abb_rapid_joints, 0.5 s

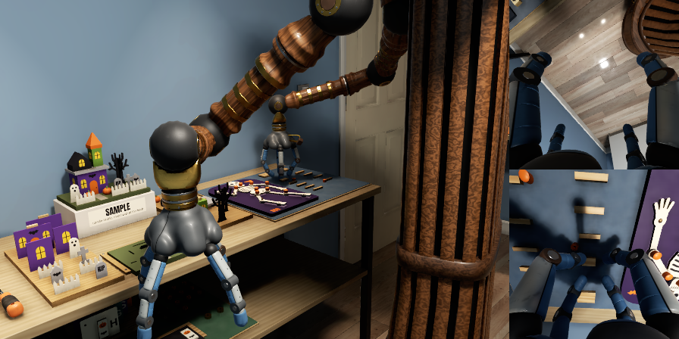R joints 70 66 -106 93 65 -76 -3, 624 -447 48, 0 0 -100, 84 54 0, 49, tips 0 -34 179, 35 0 179, 0 34 179, -34 0 178. L joints -2 51 105 127 -50 -102 -35, 217 618 127, 0 0 -100, 0 -100 0, 195, tips 0 110 179, 110 0 179, 0 -110 179, -110 0 179. Torso joints 481. Base. Camera -286 1164 559, 52 -81 -26, -85 -53 -4
T_ROB_R: MoveAbsJ [69.8,66.5,-106.4,92.7,64.8,-76.1,-3.1], vmax, fine, tool0;
T_ROB_R: g_MoveTo 49.1;
T_ROB_R: Set_thumb [0.0,-34.3,179.0];
T_ROB_R: Set_index [34.6,-0.2,178.6];
T_ROB_R: Set_middle [-0.1,34.4,178.6];
T_ROB_R: Set_ring [-34.3,0.1,178.4];
T_ROB_L: MoveAbsJ [-2.5,51.4,105.3,126.7,-50.3,-102.0,-35.3], vmax, fine, tool0;
T_ROB_L: g_MoveTo 195.4;
T_ROB_L: Set_thumb [0.0,109.7,178.8];
T_ROB_L: Set_index [109.7,0.0,178.8];
T_ROB_L: Set_middle [0.0,-109.8,178.8];
T_ROB_L: Set_ring [-109.8,0.0,178.8];
Set_torso [480.5];
Set_base [0.0,0.0,0.0];

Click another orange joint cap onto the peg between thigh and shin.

T_ROB_R: MoveAbsJ [69.5,65.5,-107.4,91.1,64.0,-74.6,-3.5], vmax, fine, tool0;
T_ROB_R: g_MoveTo 49.4;
T_ROB_R: Set_thumb [0.0,-33.5,178.3];
T_ROB_R: Set_index [34.9,-0.2,178.7];
T_ROB_R: Set_middle [-0.1,34.7,178.7];
T_ROB_R: Set_ring [-34.7,0.1,178.5];
Set_base [0.0,-0.1,0.0];
